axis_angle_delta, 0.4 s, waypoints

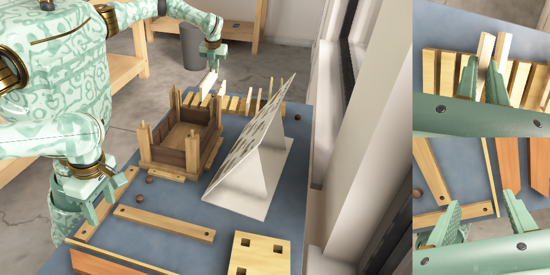R 421 -362 155, 0 -1 -100, -1 -100 1, 56. L 437 473 138, 0 21 -98, 100 1 0, 11. Base. Camera 774 -705 682, -24 76 -60, 95 30 0

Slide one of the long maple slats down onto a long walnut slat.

right position: 0.0 0.0 -0.1; rotation: 0.93 0.37 -0.05 0.6
left position: -1.0 -6.6 7.0; rotation: -0.02 0.00 -1.00 28.8; gripper: 0.0
